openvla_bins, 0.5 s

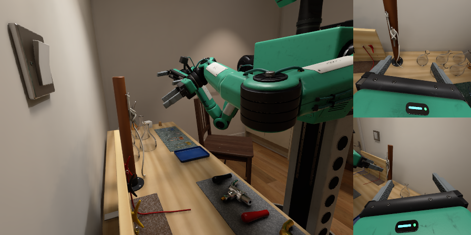R -54 -209 958, -68 29 -67, -71 -49 51, 110. L -42 -62 697, -81 58 6, -12 -27 96, 110. Camera 420, -4 -96 -27

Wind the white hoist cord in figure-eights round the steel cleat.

128 128 128 128 128 128 255 130 126 128 128 128 128 254
